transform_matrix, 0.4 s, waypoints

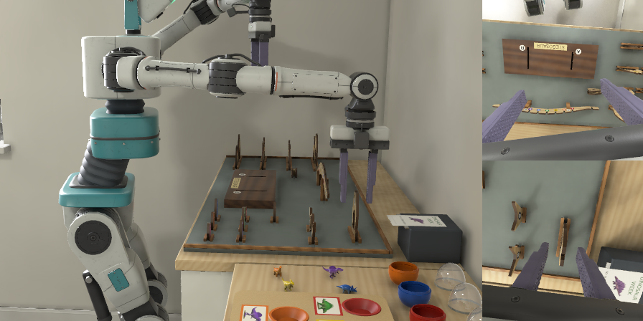R 587 -485 107, 0 0 -100, 98 -21 0, 48. L 440 10 350, 0 0 -100, 0 100 0, 128. Base. Camera 133 -1742 466, 14 97 -20, 99 -14 1
right matrix: 0.214 0.977 -0.003 0.587 0.977 -0.214 -0.004 -0.485 -0.005 -0.002 -1.000 0.107; gripper: 0.048
left matrix: -1.000 -0.001 0.001 0.440 -0.001 1.000 -0.001 0.010 -0.001 -0.001 -1.000 0.350; gripper: 0.128
base: 0.000 0.000 0.000

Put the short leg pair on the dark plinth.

right matrix: 0.214 0.977 -0.002 0.588 0.977 -0.214 -0.004 -0.484 -0.005 -0.001 -1.000 0.104; gripper: 0.024
